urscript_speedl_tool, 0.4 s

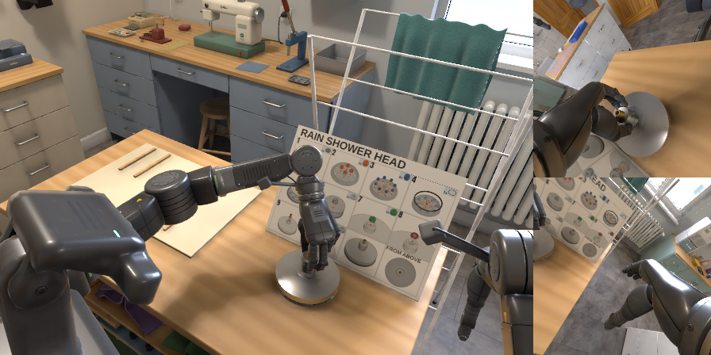R 331 494 372, 0 100 0, 55 0 84, 96, tips 15 -12 123, 21 106 124, 4 106 125, -13 107 122, -28 104 102. L 121 667 619, 1 100 0, -30 1 95, 33, tips 15 -22 124, 24 -70 126, 6 -70 126, -10 -43 56, -22 -42 51. Base. Camera 748, 2 58 81, 100 -3 0

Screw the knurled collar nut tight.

speedl(in_tool([0.000, 0.000, 0.000, 0.00, 0.00, 0.00]), a=5) # right
rq_move(0) # right
set_thumb([0.000, 0.000, 0.000]) # right
set_index([0.000, 0.000, 0.000]) # right
set_middle([0.000, 0.000, 0.000]) # right
set_ring([0.000, 0.000, 0.000]) # right
set_little([0.000, 0.000, 0.000]) # right
speedl(in_tool([0.002, 0.001, 0.000, -0.01, -0.01, -0.84]), a=5) # left
rq_move(147) # left
set_thumb([-0.001, 0.011, 0.001]) # left
set_index([0.001, -0.011, 0.000]) # left
set_middle([0.000, -0.011, 0.000]) # left
set_ring([0.000, 0.000, 0.000]) # left
set_little([0.000, 0.000, 0.000]) # left
set_base([0.000, 0.000, 0.000])
